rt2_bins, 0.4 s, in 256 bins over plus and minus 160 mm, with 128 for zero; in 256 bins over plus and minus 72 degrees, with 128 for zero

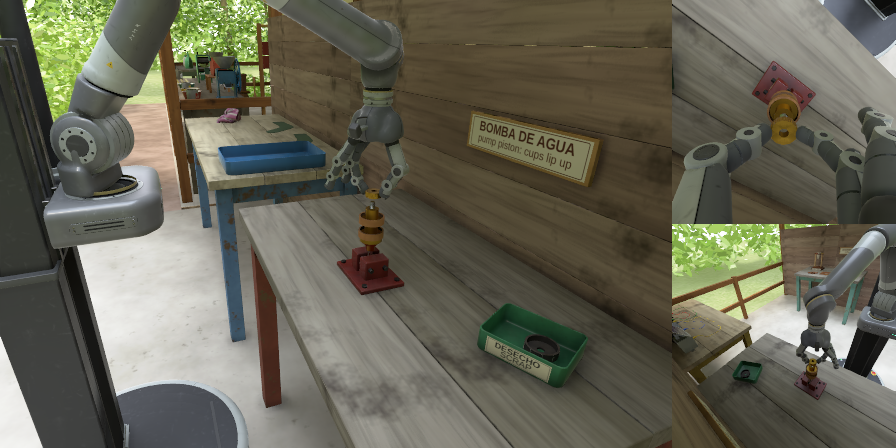R 601 -189 1043, 1 0 -100, -53 84 0, 29, tips 0 -27 175, 30 98 175, 0 25 178, -30 95 176. Camera 184 -966 1334, 36 85 -40, 92 -38 1

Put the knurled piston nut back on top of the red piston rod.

0 126 126 122 128 128 128 231 128 128 128 128 128 128 128 128 128 128 128 128
